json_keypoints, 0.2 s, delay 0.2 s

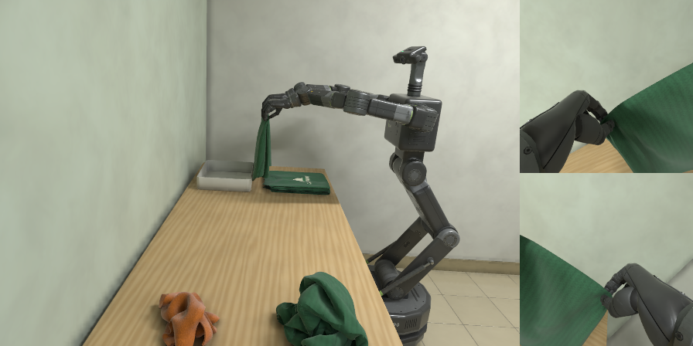R 707 -204 379, 46 11 -88, 89 1 46, 1, tips 14 45 122, 16 61 126, 4 60 126, -13 53 122, -27 55 110. L 704 27 379, 46 -10 -88, -89 -1 -46, 0, tips 20 -45 121, 16 -61 125, 4 -58 125, -12 -53 122, -28 -55 109. Base. Camera 682 1953 678, 2 -96 -29, -100 -4 5
{"right": {"points": [651.4, -216.9, 484.9, 697.4, -203.7, 374.3, 715.9, -203.5, 384.0], "thumb": [14.3, 44.7, 121.6], "index": [16.0, 61.4, 125.5], "middle": [4.2, 60.0, 125.8], "ring": [-12.7, 53.0, 121.7], "little": [-27.2, 55.0, 109.5]}, "left": {"points": [648.6, 39.3, 484.6, 694.9, 27.4, 374.1, 712.7, 27.6, 383.3], "thumb": [20.0, -45.0, 121.1], "index": [15.7, -61.4, 125.4], "middle": [4.2, -57.9, 124.9], "ring": [-12.2, -53.1, 122.0], "little": [-28.0, -54.7, 109.4]}, "base": [0.0, 0.0, 0.000]}

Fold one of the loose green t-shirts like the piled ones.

{"right": {"points": [629.6, -217.5, 459.9, 673.2, -204.3, 348.4, 691.2, -204.1, 357.2], "thumb": [20.0, 73.3, 105.5], "index": [19.2, 37.8, 115.9], "middle": [4.8, 48.3, 119.9], "ring": [-12.7, 52.9, 121.7], "little": [-27.1, 54.9, 109.5]}, "left": {"points": [626.9, 39.2, 460.5, 670.3, 27.3, 348.8, 688.3, 27.5, 357.5], "thumb": [19.8, -72.0, 105.3], "index": [19.6, -37.9, 115.7], "middle": [4.9, -48.6, 120.0], "ring": [-12.1, -52.9, 122.0], "little": [-27.9, -54.6, 109.5]}, "base": [0.1, 0.2, 0.000]}
